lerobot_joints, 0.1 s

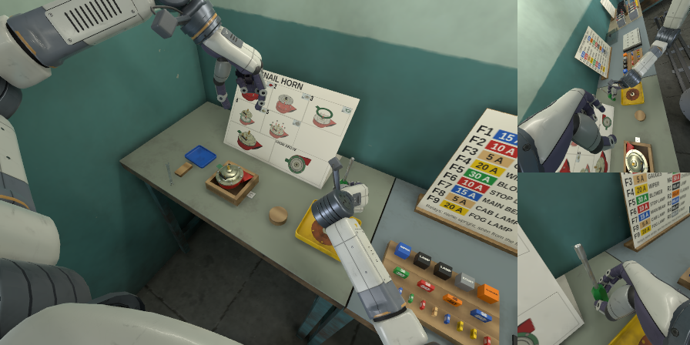R joints 27 0 -44 81 -31 -73 126, 654 -14 57, 64 35 -68, 47 -88 -1, 19, tips 14 29 124, 25 62 126, 6 64 125, -10 43 56, -22 41 51. L joints 106 63 -88 100 120 -73 -33, 511 242 368, 0 -1 -100, -34 94 0, 32, tips 15 -14 124, 15 -79 125, 6 -44 74, -10 -40 66, -21 -39 60. Torso joints 775. Base. Head 24 48. Camera 122 32 645, 61 27 -74, 41 -91 0
{"right_j1.pos": 27.1, "right_j2.pos": 0.1, "right_j3.pos": -43.9, "right_j4.pos": 81.1, "right_j5.pos": -31.4, "right_j6.pos": -73.3, "right_j7.pos": 125.9, "right_grip.pos": 20, "right_thumb_x.pos": 14.5, "right_thumb_y.pos": 28.7, "right_thumb_z.pos": 124.0, "right_index_x.pos": 24.6, "right_index_y.pos": 62.3, "right_index_z.pos": 126.2, "right_middle_x.pos": 6.2, "right_middle_y.pos": 63.5, "right_middle_z.pos": 124.5, "right_ring_x.pos": -10.0, "right_ring_y.pos": 43.3, "right_ring_z.pos": 55.8, "right_little_x.pos": -21.8, "right_little_y.pos": 41.5, "right_little_z.pos": 50.8, "left_j1.pos": 105.6, "left_j2.pos": 63.5, "left_j3.pos": -88.4, "left_j4.pos": 100.0, "left_j5.pos": 119.9, "left_j6.pos": -72.5, "left_j7.pos": -33.1, "left_grip.pos": 34, "left_thumb_x.pos": 14.8, "left_thumb_y.pos": -14.0, "left_thumb_z.pos": 124.1, "left_index_x.pos": 15.5, "left_index_y.pos": -79.2, "left_index_z.pos": 124.9, "left_middle_x.pos": 6.5, "left_middle_y.pos": -43.7, "left_middle_z.pos": 74.3, "left_ring_x.pos": -9.6, "left_ring_y.pos": -39.9, "left_ring_z.pos": 66.3, "left_little_x.pos": -21.0, "left_little_y.pos": -38.7, "left_little_z.pos": 59.8, "t1.pos": 775.1, "forward.pos": 0.0, "left.pos": 0.0, "turn_left.pos": 0.0, "pan.pos": 24.0, "tilt.pos": 48.0}

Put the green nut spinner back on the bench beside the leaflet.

{"right_j1.pos": 27.1, "right_j2.pos": 0.1, "right_j3.pos": -43.9, "right_j4.pos": 81.2, "right_j5.pos": -31.4, "right_j6.pos": -73.4, "right_j7.pos": 125.8, "right_grip.pos": 21, "right_thumb_x.pos": 14.5, "right_thumb_y.pos": 26.7, "right_thumb_z.pos": 124.0, "right_index_x.pos": 23.1, "right_index_y.pos": 64.9, "right_index_z.pos": 126.2, "right_middle_x.pos": 6.1, "right_middle_y.pos": 65.5, "right_middle_z.pos": 124.5, "right_ring_x.pos": -10.1, "right_ring_y.pos": 43.6, "right_ring_z.pos": 55.6, "right_little_x.pos": -21.2, "right_little_y.pos": 41.1, "right_little_z.pos": 51.7, "left_j1.pos": 105.6, "left_j2.pos": 63.5, "left_j3.pos": -88.4, "left_j4.pos": 100.0, "left_j5.pos": 119.9, "left_j6.pos": -72.5, "left_j7.pos": -33.1, "left_grip.pos": 34, "left_thumb_x.pos": 14.6, "left_thumb_y.pos": -14.0, "left_thumb_z.pos": 124.8, "left_index_x.pos": 15.5, "left_index_y.pos": -79.3, "left_index_z.pos": 124.8, "left_middle_x.pos": 6.5, "left_middle_y.pos": -44.0, "left_middle_z.pos": 73.7, "left_ring_x.pos": -9.6, "left_ring_y.pos": -39.9, "left_ring_z.pos": 66.2, "left_little_x.pos": -21.3, "left_little_y.pos": -39.1, "left_little_z.pos": 59.4, "t1.pos": 775.1, "forward.pos": 0.0, "left.pos": 0.0, "turn_left.pos": 0.0, "pan.pos": 23.9, "tilt.pos": 48.0}
